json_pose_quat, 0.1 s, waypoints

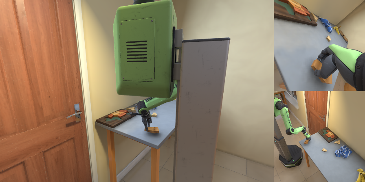R 168 -466 924, -18 -2 -98, 15 -99 -1, 31, tips 15 25 124, 24 70 125, 7 71 125, -10 41 58. Base. Camera -77 440 1420, 33 -92 -23, -94 -33 -2
{"arm": {"position": [0.168, -0.466, 0.924], "rotation": [0.002, 0.993, 0.078, -0.089], "gripper": 0.031, "thumb": [0.015, 0.025, 0.124], "index": [0.024, 0.070, 0.125], "middle": [0.007, 0.071, 0.125], "ring": [-0.010, 0.041, 0.058]}, "base": [0.000, 0.000, 0.000]}

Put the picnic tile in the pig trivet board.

{"arm": {"position": [0.202, -0.480, 0.957], "rotation": [0.028, 0.987, 0.144, -0.061], "gripper": 0.016, "thumb": [0.017, 0.053, 0.115], "index": [0.022, 0.056, 0.121], "middle": [0.006, 0.056, 0.120]}}
